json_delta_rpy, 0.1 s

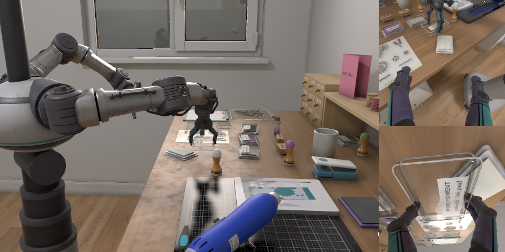R 485 -126 807, 23 26 -94, -74 68 0, 63, tips 0 -37 96, 8 37 97, -8 37 97. L 413 104 875, 12 -76 -64, -99 -9 -8, 83, tips 0 50 97, 8 -50 97, -8 -49 97. Camera -267 -919 1176, 63 72 -28, 75 -66 0

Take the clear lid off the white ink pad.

{"right": {"position": {"x": 5.0, "y": -5.2, "z": -0.1}, "rotation": {"roll": 0.1, "pitch": 0.0, "yaw": -4.2}, "grip": 0.58}, "left": {"position": {"x": 0.1, "y": 0.7, "z": 0.4}}}
